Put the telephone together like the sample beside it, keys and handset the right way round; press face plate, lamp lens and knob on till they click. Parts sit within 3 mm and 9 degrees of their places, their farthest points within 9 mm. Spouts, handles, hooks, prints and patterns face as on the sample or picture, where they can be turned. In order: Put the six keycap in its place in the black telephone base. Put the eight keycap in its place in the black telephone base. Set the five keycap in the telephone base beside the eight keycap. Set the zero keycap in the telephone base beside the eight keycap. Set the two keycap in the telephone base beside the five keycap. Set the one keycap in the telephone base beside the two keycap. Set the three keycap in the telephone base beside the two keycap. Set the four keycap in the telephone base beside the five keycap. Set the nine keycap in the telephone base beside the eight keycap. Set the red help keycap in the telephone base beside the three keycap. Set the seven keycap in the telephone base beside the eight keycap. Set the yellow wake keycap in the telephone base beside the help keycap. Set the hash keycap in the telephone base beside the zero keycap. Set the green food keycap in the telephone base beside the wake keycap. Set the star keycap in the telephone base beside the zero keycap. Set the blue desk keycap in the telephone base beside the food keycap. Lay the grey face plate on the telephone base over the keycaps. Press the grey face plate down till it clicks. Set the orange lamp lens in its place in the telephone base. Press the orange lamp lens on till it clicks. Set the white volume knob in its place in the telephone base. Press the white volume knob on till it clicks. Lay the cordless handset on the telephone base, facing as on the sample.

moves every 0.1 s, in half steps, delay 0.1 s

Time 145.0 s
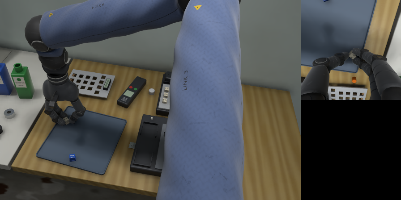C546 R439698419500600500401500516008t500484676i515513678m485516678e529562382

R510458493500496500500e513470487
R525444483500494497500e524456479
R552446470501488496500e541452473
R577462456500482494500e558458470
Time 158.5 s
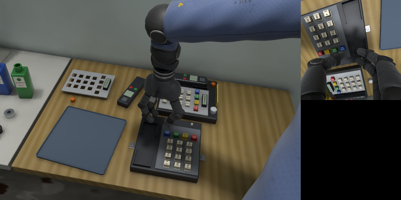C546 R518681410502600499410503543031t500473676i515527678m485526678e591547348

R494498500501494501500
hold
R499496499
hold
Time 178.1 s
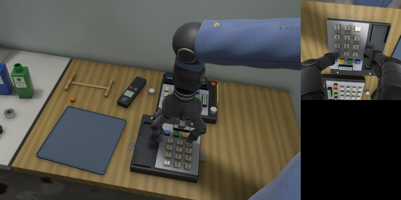C546 R529683394500600500401500516075t500453676i515551678m485551678e607553334

R399498560500492500500t500512500i500488500m500488500e417490587
R396496560500492500500t500513500i500488500m500488500e419498583
R396498560501492501500t500512500i500488500m500488500e417504578
R396500560503492500500t500512500i500488500m500488500e413504574
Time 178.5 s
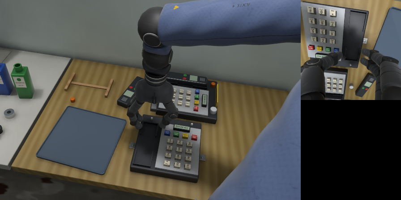C546 R508682407501600499401501510049t500466677i515538678m485538678e590550352

R396498560503492500500t500506500i500488500m500488500e411506570
R396500560501492501500t500507498i500495499m500495499e410510566
R397498562501492501500t500520492i500485495m500485495e410512560
R397498562501492501500t500501500i500499500m500499500e407514557
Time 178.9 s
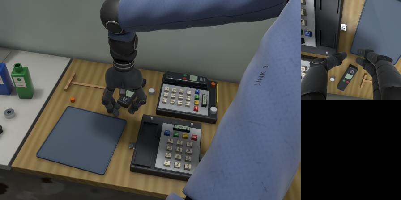C546 R486682420501600499400501504025t500477677i515525678m485525678e569550368

R396498563501492501500t500508497i500492498m500492498e403514553
R396500563501492501500t500489504i500503502m500502502e399516549
R397504562503492500500t500493502e399520546
R397510559503492500500i500503502m500503502e399524543
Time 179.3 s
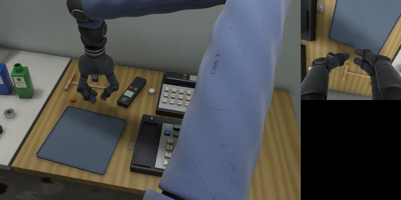C546 R464682434500600499400500498010t500485674i515518676m485518676e547552379

R407528554501492501500e404536540
R424544546501494501500
R449538529503496500500
R473526513
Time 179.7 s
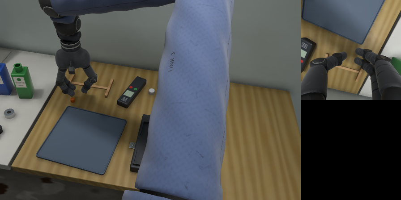C546 R444688446500600498400500492021t500478676i515521678m485521678e526559388

R492510503
hold
hold
hold
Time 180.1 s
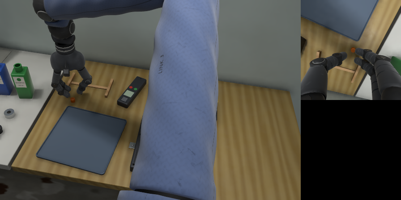C546 R440692448501600500400501492021t500478676i515521678m485521678e522562390

hold
R500500500
hold
hold
hold
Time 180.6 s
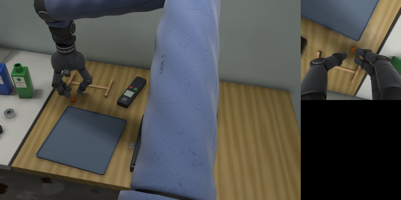C546 R441692448501600500400500492021t500478676i515521678m485521678e522562390

R496504493t500501500i500498500m500499500
R493510490t500503499i500497499m500497499
R493514490t500501500i500498500m500498500
R491514492t500503499i500497499m500497499
R494520494t500499501i500501500m500501500
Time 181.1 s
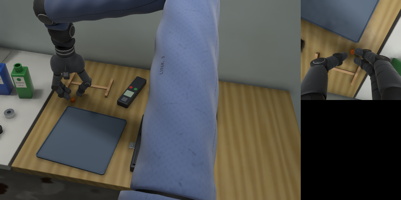C546 R440694447501600500400501492017t500480676i515519678m485519678e522563390

R497524497i500501500
R499522499
R499516499t500503500i500497500m500497500
Rt500505500i500496500
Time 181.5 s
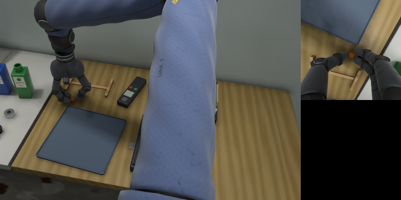C546 R439699447501600500400501492018t500479677i515519678m485520678e522567391

Rm500496500
Rt500505500i500496500m500496500
Rt500505500i500496500m500496500
Rt500505500i500496501m500496501
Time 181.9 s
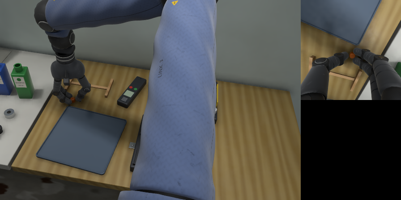C546 R440699447501600500400501492011t500482677i515516678m485516678e522567391

R497504497t500505500i500496500m500496500
Rt500501500i500495500m500495500
Rt500503499i500498499m500498499
Rt500505498i500497499m500497499
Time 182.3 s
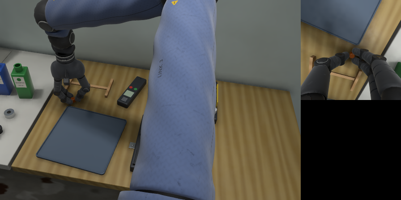C546 R440699447501600500400501492005t500484677i515512679m485512678e522567391

hold
R497502497t500506498i500497499
R497500497m500497499e500500500
R497492497
R497482497
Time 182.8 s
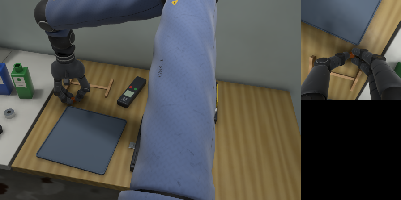C546 R440699447501600500400501492004t500485677i515512678m485512678e521566391

R497458497
R503438497
R518434493500504500500
R538444487500510500500e539468480
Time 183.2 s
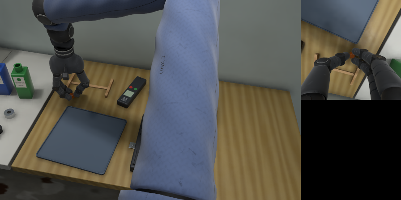C546 R440692446501600500400501492004t500485677i515512678m485512678e523561389

R569466478500518500500e563478478
R595484470500522500500e592492475
R610496465500526500500e604500471
R611498464497526500500e603502467
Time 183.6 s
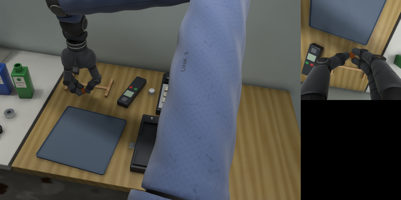C546 R454684442500600501400500504004t500485677i515512678m485512678e538556384

R611496464499526499500e603504461
R610496462499528499500e601504457
R610498462499528499500e597504453
R611496464499528499500e596504448
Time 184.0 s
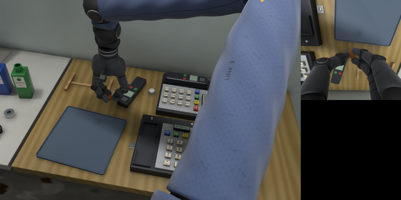C546 R479684434500600500403500524004t500485677i515512678m485512678e561556375

R611498464499526499500e593508446
R604500465499524499500e584508446
R587510471499522499500e569514456
R562516480501516499500e549518470
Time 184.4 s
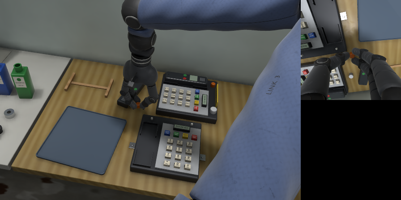C546 R504684427500600500410500543004t500485677i515512678m485512678e581556362

R535518487500508497500
R513514493499504499500
hold
R497500500
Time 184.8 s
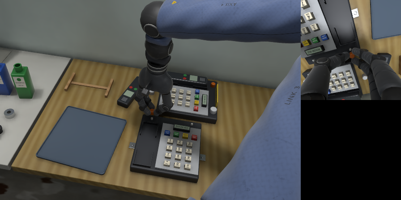C546 R513688424500600500413500550004t500485677i515512678m485512678e588559358

hold
R499498499
hold
R499498496
R497500492
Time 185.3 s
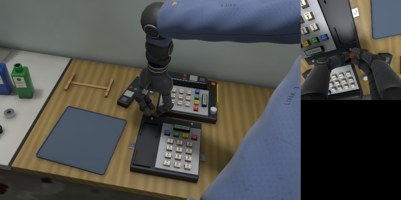C546 R513688424500600500413500550004t500485677i515512678m485512678e588559358

R497502489
R497502486
R497500489
R497500492
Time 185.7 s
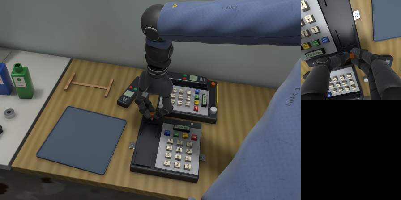C546 R513689421500600500413500550004t500485677i515512678m485512678e589560358

R497502494
R497502497
R499504499
R499504499
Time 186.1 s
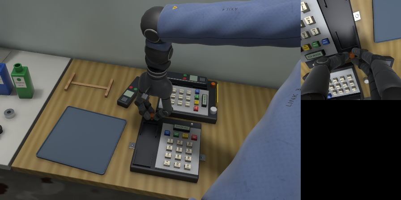C546 R513690421500600500413500550004t500485677i515512678m485512678e590560358

R499504499
R499502499
R499502499
R497502500t500503499
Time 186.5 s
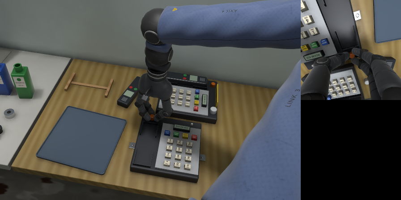C546 R513691421500600500413500550004t500485677i515512678m485512678e590561358

Rt500501500i500499500m500499500
Rt500499500i500501500m500501500
R499500499t500498500i500503500m500503500
Rt500497500i500504500m500504500
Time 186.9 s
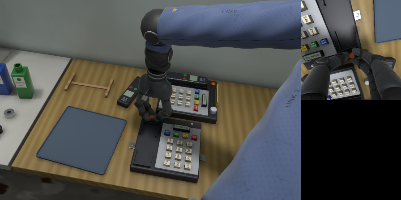C546 R513692421500600500413500550006t500484677i515512678m485513678e590562358

Ri500503500m500503500
Rt500498500i500502500
Rt500498500
hold
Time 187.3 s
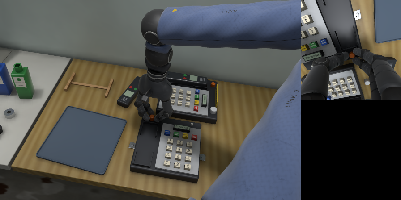C546 R513692421500600500413500550011t500482677i515515678m485516678e590562358

Rt500498500
R497496497
R497490497
R497484500t500501500i500501500
R493478501t500502500
R487474504e492486500
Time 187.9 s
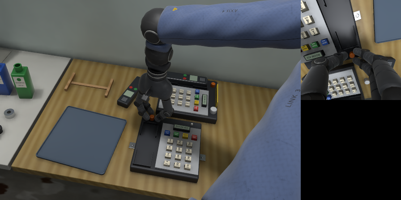C546 R513691421500600500413500550013t500481677i515516678m485516678e590561358

R482480507e486488506
R477488509
R482496507
R489500503
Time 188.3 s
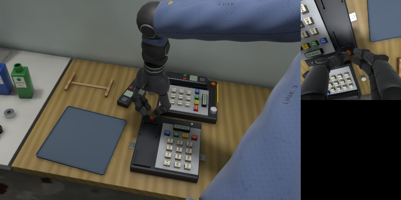C546 R510687422500600500413500550011t500482677i515516678m485516678e587558359

R494502500
hold
hold
hold
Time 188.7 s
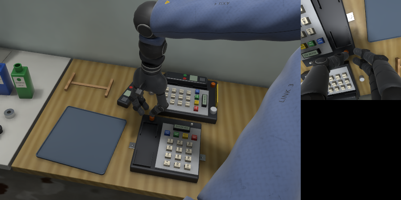C546 R509687423500600500413500550011t500482677i515516678m485516678e586559360

hold
hold
R497496500
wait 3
R497500497
R497502497
R499504499
R499506499
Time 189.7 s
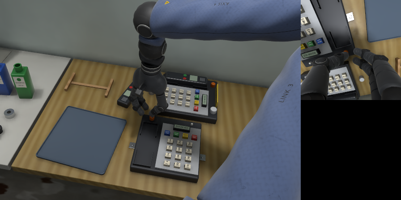C546 R509688423500600500413500550011t500482677i515516678m485516678e586559360

R499510499
R497516500
R497520500
R497526500
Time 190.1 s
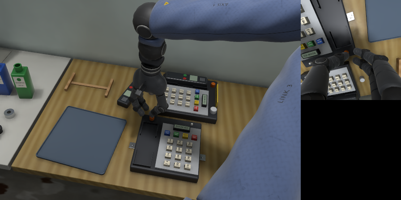C546 R509688423501600500413501550010t500484676i515516678m485516678e586560361

R497528500t500498502
R497532500
R496534501t500497503
hold
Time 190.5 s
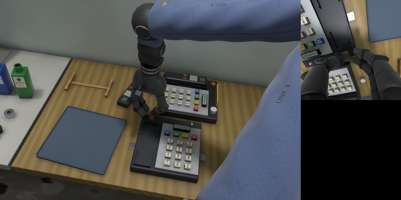C546 R509689423502600499414502550009t500484674i515516678m485516678e585560362

Rt500496504
hold
R497532500
R497524500t500496505
R497514500e518510490
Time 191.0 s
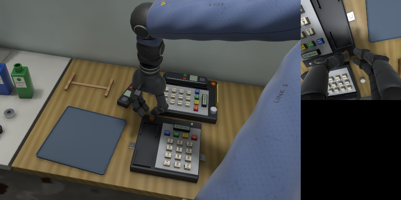C546 R509689423503600498414503550010t500484675i515516678m485516678e584560362

R497508500e518508490
R499502499t500496504e518506490
R499494499e517502489
R499488499t500494502i500502500m500502500
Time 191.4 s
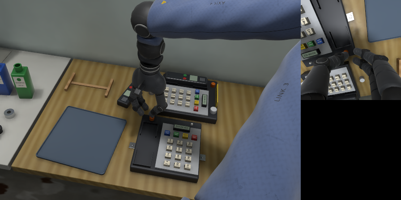C546 R508688423502600499414502550011t500483678i515516678m485516678e584559362

R499482499t500486500i500509500m500509500
R497476500501494501500t500491498
R497470511501482501500t500496497
R502464527500470500500t500501497
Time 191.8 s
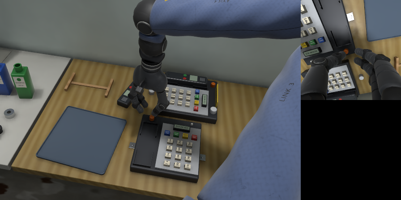C546 R509685424500600500413500549028t500472679i515522678m485522678e586557360

R503472545500452500500t500502498e475478509
R503486559500436500500e463480517
R503496565500428500500e459488524
R505498566500426500500e458490526
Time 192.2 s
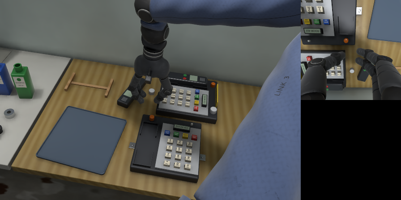C546 R510680433500600500401500516029t500473677i515525678m485525678e581552361

R506498568501424499500e454490527
R508500566501424499500e451492527
R505510566500424500500e451500530
R505524564500426500500
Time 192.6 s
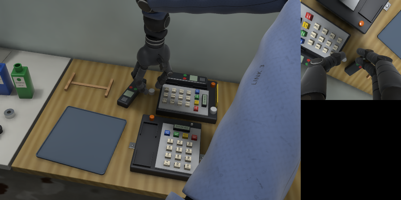C546 R511680448500600499408500460029t500473676i515525678m485525678e570549366

R505540558503434500500e471542538
R503550548503446500500e492566537
R503542528503466500500e504562527
R500524511503484500500e507542515
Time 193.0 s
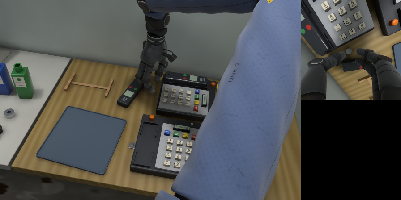C546 R513688461500600499438499422029t500473676i515525678m485525678e563556374

R499506501501494499500e504522507
hold
R496498499
hold
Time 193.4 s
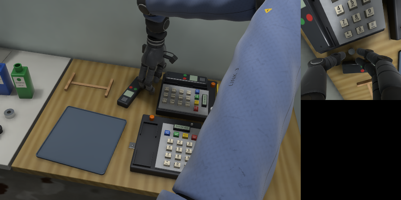C546 R513691462500600499444500417029t500473676i515525678m485525678e564561375

hold
hold
R500504497t500501500i500499500m500499500
R500510497
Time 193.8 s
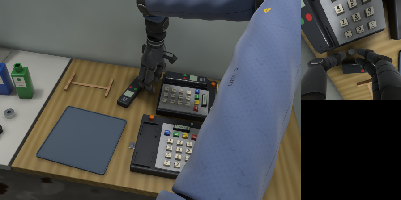C546 R513692463501600499444500417029t500473676i515525678m485525678e564561376

R501514499
R501514499
R499518499
R497524497
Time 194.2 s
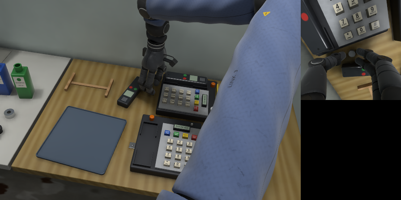C546 R514695462501600499444500417028t500474676i515524678m485524678e565563376

R497522497
R499514499t500504500i500495500m500495500
R497504500m500494500
Rt500505500i500494500
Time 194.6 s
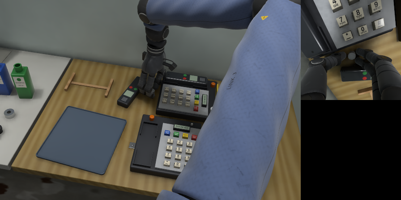C546 R514699462501600499444500417025t500476676i515523678m485523678e565566377

Rt500505500i500494500m500494500
R500502500i500494500m500494500
Rt500505500i500494500
Rt500499500i500499500m500494500
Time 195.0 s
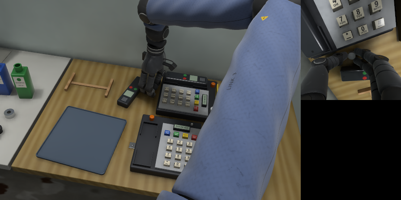C546 R514699462500600499444500417015t500480677i515517679m485518678e565566377

Rt500503499i500497499m500498499
Rt500504498i500496498m500497498
R499502499t500505498
R499498499t500505499m500497499
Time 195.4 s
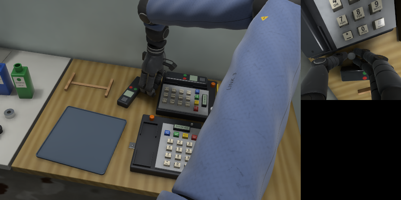C546 R514699462500600500444500417014t500480676i515516678m485516678e565566377

R499490499t500505499
R497480497
R497456497
R500436494500504500500t500504499e498466487
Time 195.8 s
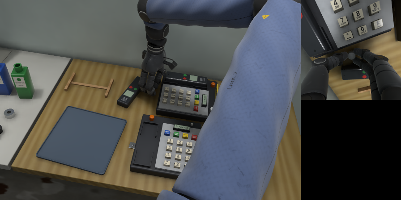C546 R514697462501600499444500417014t500480677i515516678m485517678e565565377

R510428484500514500500m500497499
R520434469500528500500i500497499
R536456449500548500500
R550476432500564500500
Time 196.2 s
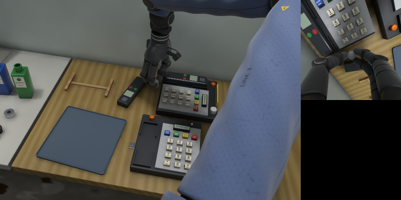C546 R517683458500600500432500427014t500480677i515516678m485517678e569557371

R557490422500574500500t500505498i500496499e583514447
R559496418499578499500e580514444
R559496418499580499500e582518440
R557496419499580501500m500496499e579520437
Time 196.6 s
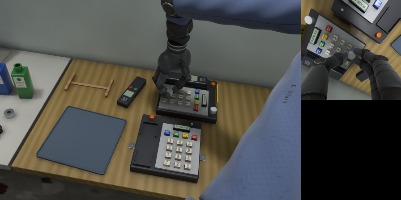C546 R530681441501600500403501475014t500481677i515517679m485517678e587558359

R559500418499578501500
R557504419499576499500
R548516435499564499500
R535528450497548500500
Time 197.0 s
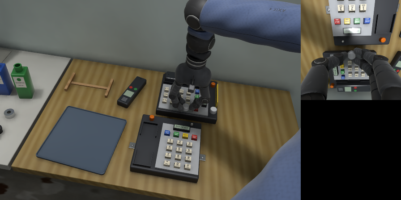C546 R543682424500600501405500531013t500481677i515517679m485517678e605562343

R518528470497528500500
R507518487499512499500
R499506496
R497500497
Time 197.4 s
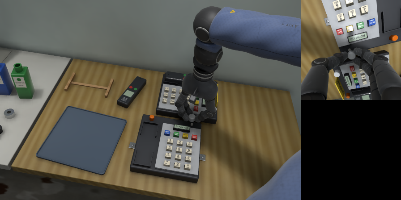C546 R547688418500600499413501548013t500481677i515517679m485517678e611568339

R499498499500500500500
hold
hold
R497498497
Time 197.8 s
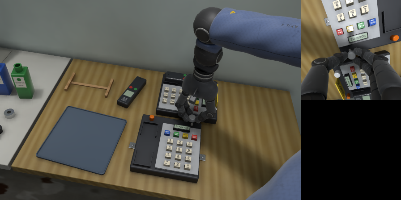C546 R547688418500600499413501549013t500481677i515517679m485517678e611568338

R499498493e503500497
R500500489e504498493
R500502489
R499502490
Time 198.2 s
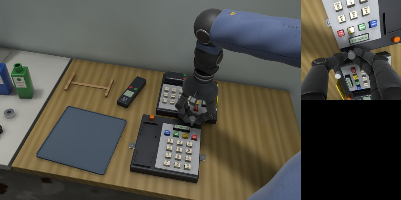C546 R548689417500600499413501549013t500481677i515517679m485517678e611567338

R499500493
R499500496
R499502499
R499504499
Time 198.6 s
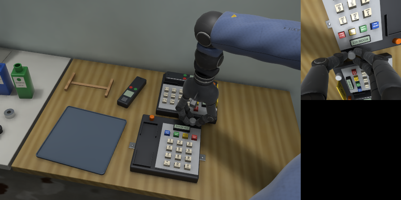C546 R548690416500600499413501549013t500481677i515517679m485517678e612568337

R499504499
R499502499
R497502497
R496504499
